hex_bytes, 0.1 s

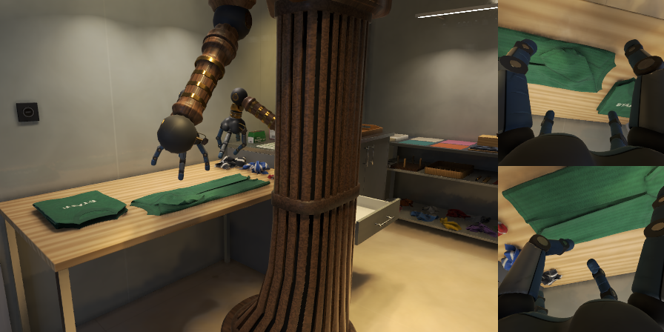R -100 320 1775, -19 96 19, -95 -23 23, 44, tips 0 -32 179, 146 0 158, 0 31 179, -146 0 157. L -285 321 1440, -18 97 18, 17 21 -96, 195, tips 0 110 179, 111 0 179, 0 -109 179, -111 0 178. Base. Camera 1319, 0 22 98, 100 0 0

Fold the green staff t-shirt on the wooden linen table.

800800800800800800C69800800800800800800800800800800800800800800800800800800000800800800800800800800800800800800800800800800
